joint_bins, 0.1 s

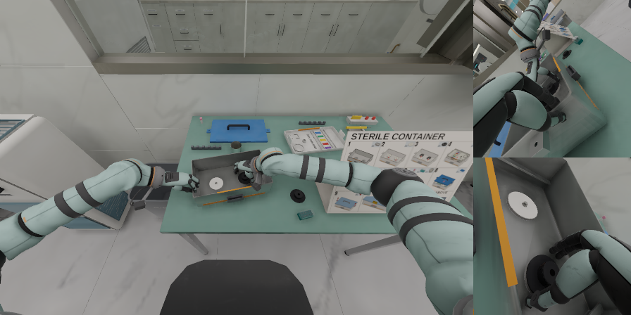R joints 61 40 -71 99 61 -55 43, 484 -28 17, 0 0 -100, 65 76 0, 68, tips 12 -1 104, 18 80 106, 3 81 105. L joints 26 63 -35 117 108 -50 -31, 397 153 77, 8 -30 -95, -24 92 -31, 0, tips 14 -33 104, 19 -43 106, 5 -45 104. Torso joints 240. Base. Head 0 44. Camera 141 1 579, 62 0 -78, 0 -100 0

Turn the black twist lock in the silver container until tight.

127 129 128 129 127 128 128 217 128 128 128 128 128 128 128 128 128 128 128 128 128 128 128 128 0 128 128 128 128 128 128 128 128 128 128 128 128 128 128 128
